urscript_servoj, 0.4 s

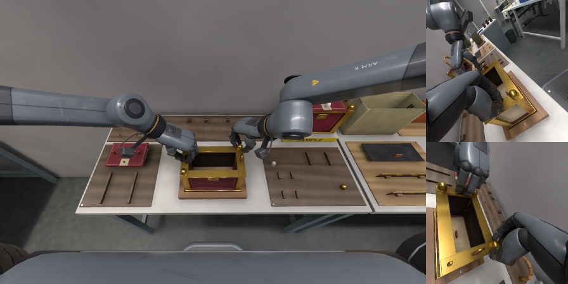R joints 112 71 -125 124 -115 22 -131, 440 -92 928, 0 0 -100, 75 66 0, 17, tips 17 30 124, 25 64 125, 6 63 125, -13 40 67. L joints 90 79 -114 120 -49 29 112, 393 87 927, 0 0 -100, 0 100 0, 0, tips 17 -37 123, 24 -52 124, 6 -53 124, -14 -43 56. Torso joints 661. Base. Head 0 55. Camera 121 0 1405, 57 0 -82, 0 -100 0
servoj([1.9594, 1.2447, -2.1892, 2.1692, -2.0001, 0.3797, -2.2792]) # right
rq_move(209) # right
set_thumb([0.017, 0.030, 0.124]) # right
set_index([0.025, 0.064, 0.125]) # right
set_middle([0.006, 0.063, 0.125]) # right
set_ring([-0.013, 0.040, 0.067]) # right
servoj([1.5726, 1.3724, -1.9908, 2.0919, -0.8568, 0.5147, 1.9610]) # left
rq_move(255) # left
set_thumb([0.017, -0.037, 0.123]) # left
set_index([0.024, -0.052, 0.124]) # left
set_middle([0.006, -0.053, 0.124]) # left
set_ring([-0.014, -0.043, 0.056]) # left
set_torso([0.661])
set_base([0.000, 0.000, 0.0000])
set_head([-0.0009, 0.9604])

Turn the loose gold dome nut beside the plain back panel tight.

servoj([1.8882, 1.2477, -2.0688, 2.2151, -2.1380, 0.5573, -2.0155]) # right
rq_move(255) # right
set_thumb([0.019, 0.049, 0.117]) # right
set_index([0.024, 0.054, 0.122]) # right
set_middle([0.006, 0.055, 0.121]) # right
set_ring([-0.013, 0.040, 0.064]) # right
servoj([1.5637, 1.3664, -1.9937, 2.0839, -0.8565, 0.5086, 1.9574]) # left
set_thumb([0.025, -0.075, 0.102]) # left
set_index([0.022, -0.031, 0.112]) # left
set_middle([0.006, -0.035, 0.114]) # left
set_ring([-0.013, -0.043, 0.056]) # left
set_head([0.0012, 0.9598])
